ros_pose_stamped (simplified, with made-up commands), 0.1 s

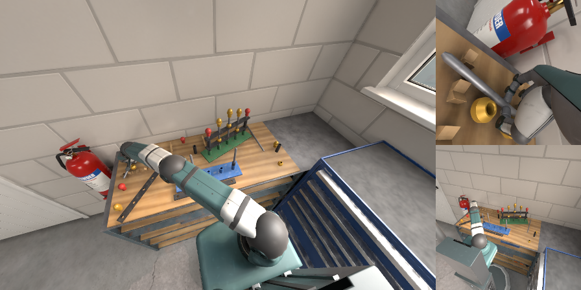R 660 526 21, 25 -14 -96, 47 88 0, 0, tips 18 34 106, 23 55 108, 6 45 63. Base. Head -16 49. Camera 16 152 770, 64 -18 -75, -27 -96 0
pose: {position: {x: 0.6603, y: 0.5259, z: 0.0214}, orientation: {x: 0.240, y: 0.960, z: -0.036, w: 0.138}}
gripper: {position: 0.0003}
thumb: {thumb_x: 0.0184, thumb_y: 0.0344, thumb_z: 0.1061}
index: {index_x: 0.0228, index_y: 0.0547, index_z: 0.1084}
middle: {middle_x: 0.0064, middle_y: 0.0446, middle_z: 0.0629}
base: {forward: 0.0000, left: 0.0000, turn_left: 0.000}
head: {pan: -0.272, tilt: 0.848}

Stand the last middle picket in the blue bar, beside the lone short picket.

pose: {position: {x: 0.6602, y: 0.5262, z: 0.0361}, orientation: {x: 0.239, y: 0.960, z: -0.036, w: 0.138}}
gripper: {position: 0.0000}
thumb: {thumb_x: 0.0194, thumb_y: 0.0409, thumb_z: 0.1025}
index: {index_x: 0.0207, index_y: 0.0444, index_z: 0.1016}
middle: {middle_x: 0.0064, middle_y: 0.0446, middle_z: 0.0628}
base: {forward: 0.0001, left: 0.0000, turn_left: -0.001}
head: {pan: -0.270, tilt: 0.848}
